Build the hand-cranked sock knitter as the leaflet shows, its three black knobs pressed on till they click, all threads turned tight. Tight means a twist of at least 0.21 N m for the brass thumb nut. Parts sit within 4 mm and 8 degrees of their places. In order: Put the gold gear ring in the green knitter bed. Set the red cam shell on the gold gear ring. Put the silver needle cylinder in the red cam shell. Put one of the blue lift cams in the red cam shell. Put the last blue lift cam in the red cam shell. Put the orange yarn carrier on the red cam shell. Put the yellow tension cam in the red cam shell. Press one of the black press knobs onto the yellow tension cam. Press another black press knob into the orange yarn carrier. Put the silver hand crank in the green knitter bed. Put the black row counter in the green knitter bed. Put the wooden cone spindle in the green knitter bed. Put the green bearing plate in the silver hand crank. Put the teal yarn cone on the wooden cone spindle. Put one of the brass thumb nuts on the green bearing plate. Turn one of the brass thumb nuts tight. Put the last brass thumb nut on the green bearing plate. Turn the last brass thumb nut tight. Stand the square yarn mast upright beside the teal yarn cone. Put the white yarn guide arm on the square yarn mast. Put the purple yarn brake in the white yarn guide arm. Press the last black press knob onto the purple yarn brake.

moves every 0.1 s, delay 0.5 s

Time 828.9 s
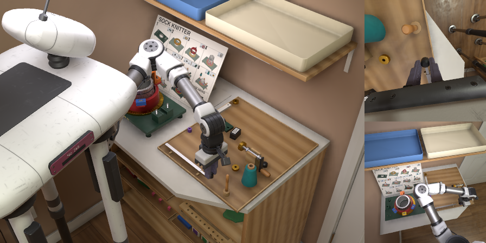C541 R518782501500600500426500433020e469705573

R468487542
R468488541
R468488541e437506496
R467487540
R466487540
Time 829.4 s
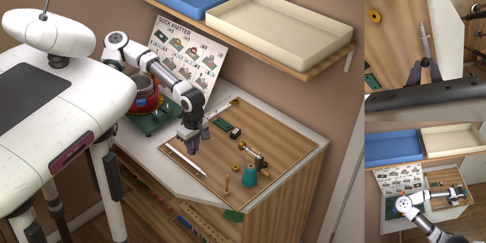C541 R502774523501600500426500433020e438701582

R466487540
R466487539
R465487538
R464488538
R463488537
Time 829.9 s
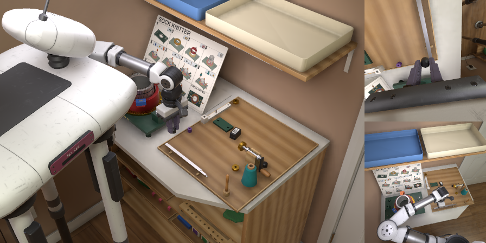C541 R484767545501600500426500433020e404703580

R463487537
R462487536
R462487535
R464488533
R466490530e482494479
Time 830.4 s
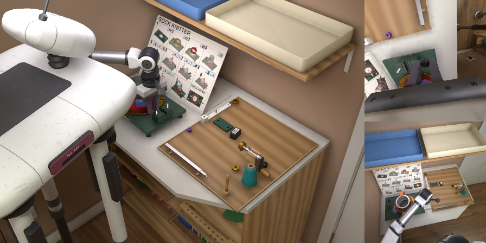C541 R465761565501600500426500433020e377707568

R469494527e484486478
R473497523500500500500e488491483
R479503518
R485509513
R492512506
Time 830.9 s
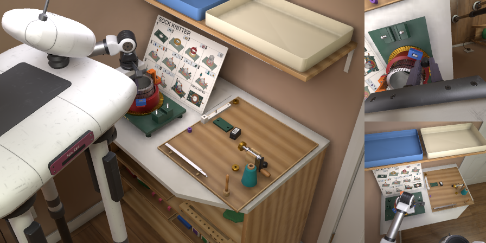C541 R445754583500600500426500433020e361711556

R497512502
R500507500
R500503500
hold
hold
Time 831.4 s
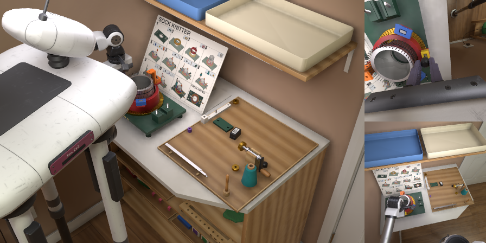C541 R433755592500600500426500433020e355709548

R500504500
R500509500501500501500
R500510500
R500508500
R500507500
R500506500
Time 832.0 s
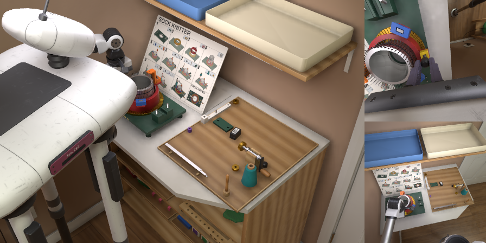C541 R432758592500600500426500433020e354711548

R500504500
R500502500
hold
hold
R500505500
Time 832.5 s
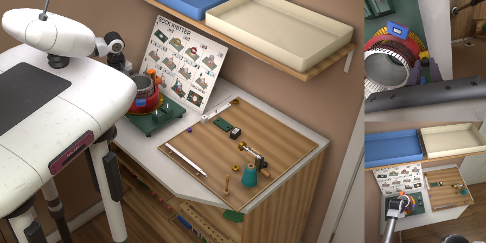C541 R432762592499600501426500433020e354712548

R500507500
R500509500
R500511500
R500513500
R500513500
hold
R500511500
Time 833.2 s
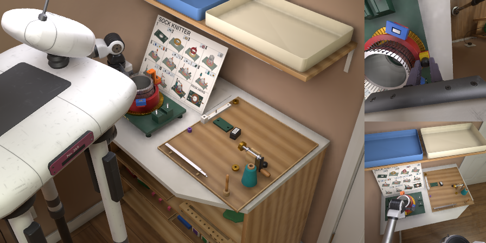C541 R432763592499600501426500433020e354713548

R500506500
R500500500
R500497500
R500495500
R500494500
hold
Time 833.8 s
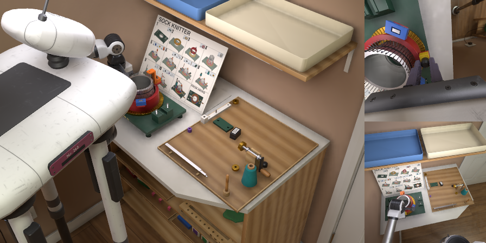C541 R432763592499600502426501433020e354713548

hold
hold
R500495499
R500494499
hold
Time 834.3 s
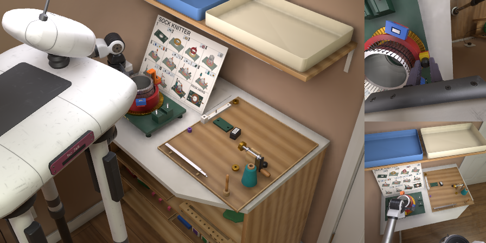C541 R432763592499600501426500433020e354713548

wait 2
R499500500
R499503500500500499510
R500502500500500499508
hold
R501500500
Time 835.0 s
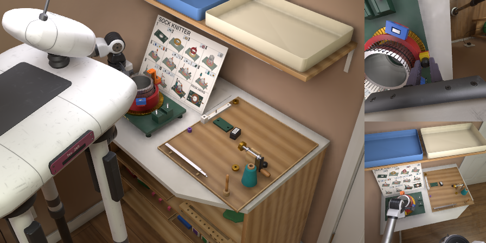C541 R433762592499600501426500433020e354712548

hold
hold
hold
hold
hold
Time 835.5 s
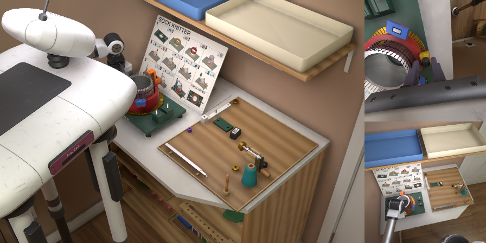C541 R432763592500600501426500433028e354713548

R500492500
R500484500500499500500
R503477498500497500500
R507475496500496500503
R517474490500494500500
R528477484500493500500
R539487478500492501500
R545497474500491500500
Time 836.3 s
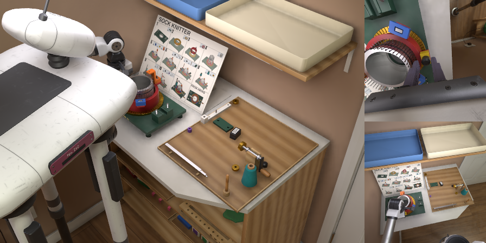C541 R432760592500600501426500433028e354711548

R548503473500491500500
R548505472499491500500
R549506472499491500500
R548506473500490499500e542499528
R548506473500491499500e545503528
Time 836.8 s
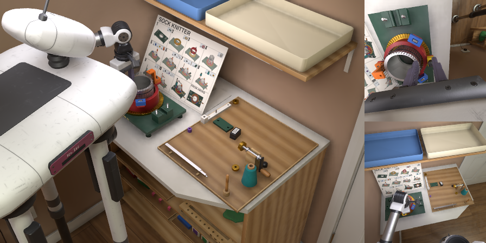C541 R444748586499600501434500425031e361702553

R548506473500491499500e549506527
R548505473500491500500e553506525
R548505473500491499500e555500518
R549506473500491499500e555497513
R548506473500490499500e558506512
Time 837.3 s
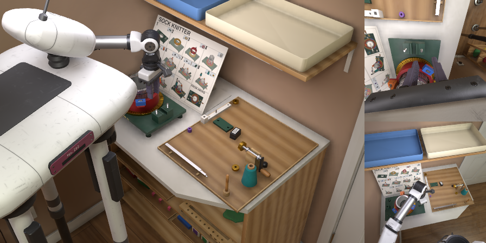C541 R470751572499600500448500415031e380695566

R548506473500490500500e559509510
R548506473500491500500e558503503
R549505472500491499500
R549505472500491499500
R548505473500491499500
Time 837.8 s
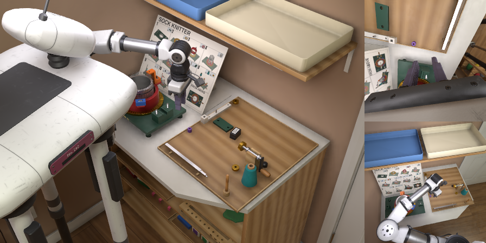C541 R496754559499600500463500407031e408696578

R548506473500491499500
R548506473500491499500
R549506473500491499500
R549506473500491500500
R548507473500491500500
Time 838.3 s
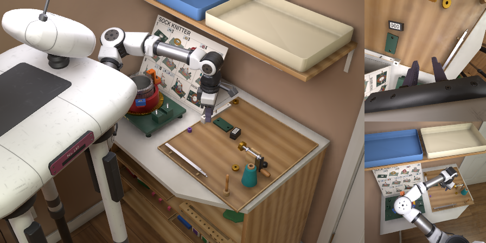C541 R522757545499600500479500402031e439697580

R547511474501491499500
R545517475501491499500
R537528480500491499500
R527539485500491499500
R515543493500492499500
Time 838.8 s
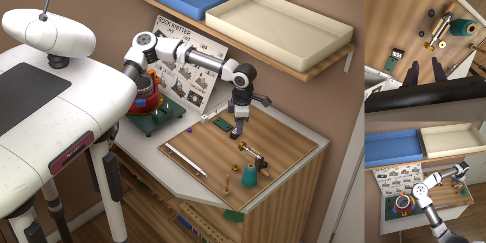C541 R548760531499600500496499400031e467698571

R505541498500493499500
R500533501500495499500
R500523501500497500500
R500512500500498500500
R500504500
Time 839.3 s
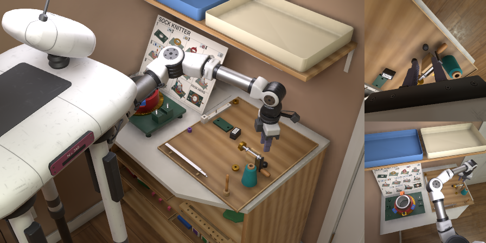C541 R569772519499600500513500401031e488705558

hold
hold
R499507501
R499513502
R499513502
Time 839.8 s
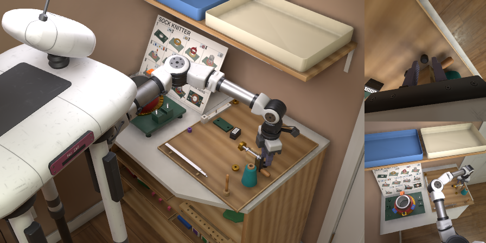C541 R571787519500600500521500402031e491712558

R500509501499500500500
R500505501
R500504501
hold
hold
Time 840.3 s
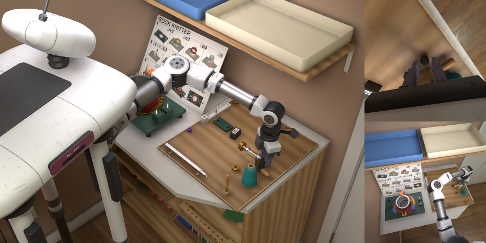C541 R570790519500600500521500402031e490714558

R500500500500500500469
hold
hold
hold
hold
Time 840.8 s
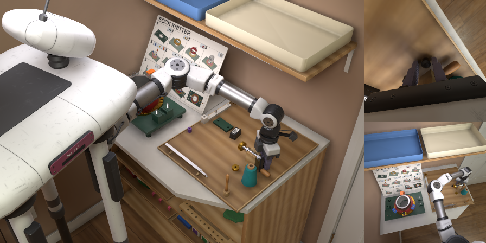C541 R570793520500600499521500402031e490716559

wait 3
R499494500
R499487502500499500500
R497481508500498500500
R493480516500497500500
R488480529500496500500
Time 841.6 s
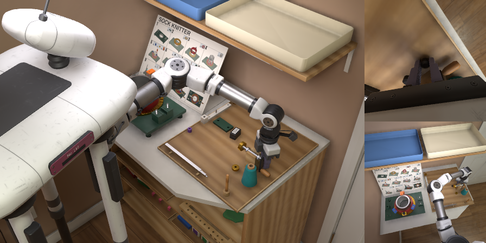C541 R570793520500600499521500402020e490716559

R484481539500495500500
R480483546500495500500
R478487548500495501500
R477488549500494501500
R476488549500494500500
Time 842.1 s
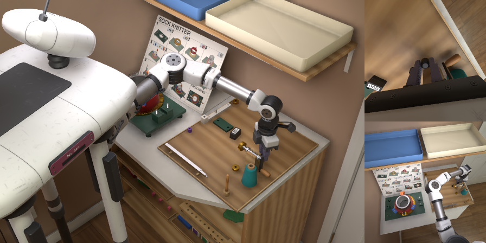C541 R568785524500600500524499403020e487712561

R475487549500494500500
R474487549500494500500
R474488548501494500500
R473488547500494500500
R472488546500494501500
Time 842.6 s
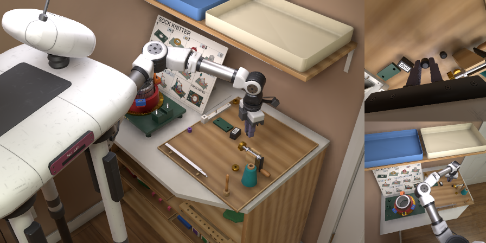C541 R556777549500600499534499406020e472706571

R470488546500494501500
R469488545501494500500
R468488544500494500500
R468488540500495500500
R469489537500495500500
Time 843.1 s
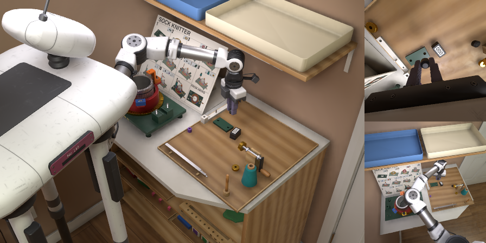C541 R542770574501600499544499410020e453703578

R470492533500495500500
R470496531500495501500
R466498532500495501500
R461499533501495500500
R456500531501495500500
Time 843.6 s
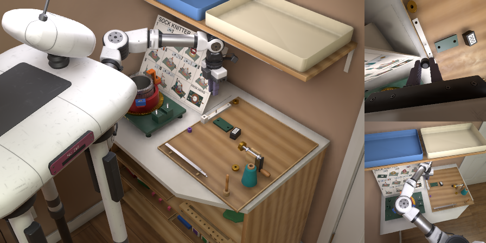C541 R524764596500600500553499415020e436700581

R454500529500494500500
R452500526500494500500
R450500521500495500500
R454499515
R460499510
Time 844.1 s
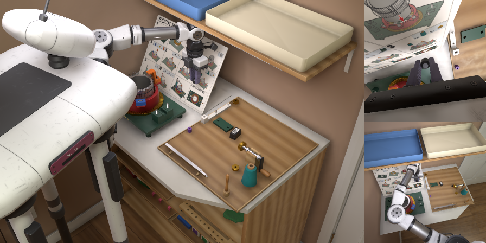C541 R505762613500600500561500420020e422699581

R471498506
R480497502
R486497501
R488498501
R491497500
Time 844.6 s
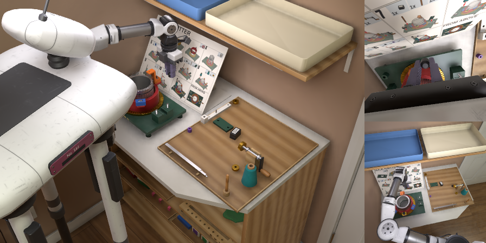C541 R480762623500600500566500425020e403699578

R492495500
R494492500
R495492500
R496496500
R497501500
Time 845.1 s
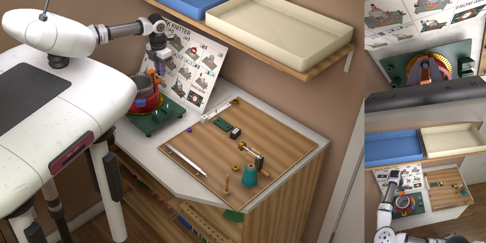C541 R471761624500600500566500425020e395698575

R498505500
R499508500
R499506500500499500500
hold
R500500500
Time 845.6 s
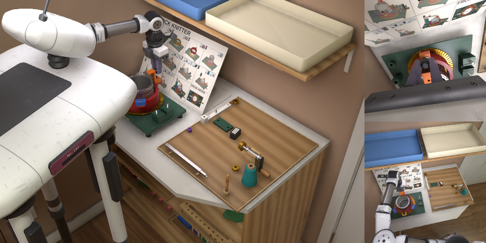C541 R468758624500600500566500425020e393697574

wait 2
R500502499
R499504499
R499506499
R500506500
R500507500
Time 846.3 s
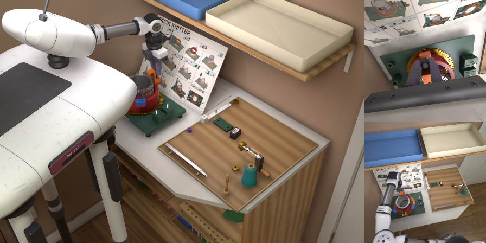C541 R467760624500600500567500426020e392698574

R500506500
R500504500
R500503500
hold
hold
